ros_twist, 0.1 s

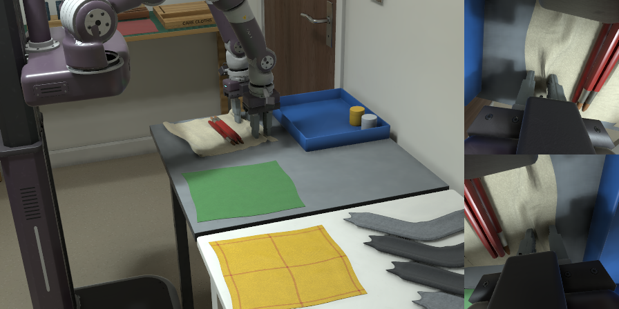R 499 -35 14, -1 7 -100, 99 15 0, 26. L 480 86 14, 2 -7 -100, -99 -15 -1, 25. Base. Camera 21 -1671 766, 21 88 -43, 97 -25 -5

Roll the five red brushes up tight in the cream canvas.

right_twist: {linear: {x: -0.010, y: -0.005, z: -0.004}, angular: {x: -0.03, y: 0.00, z: 0.00}}
right_gripper: {position: 0.020}
left_twist: {linear: {x: -0.015, y: -0.001, z: -0.005}, angular: {x: 0.00, y: 0.00, z: 0.00}}
left_gripper: {position: 0.021}
cmd_vel: {linear: {x: 0.000, y: 0.000}, angular: {z: 0.00}}
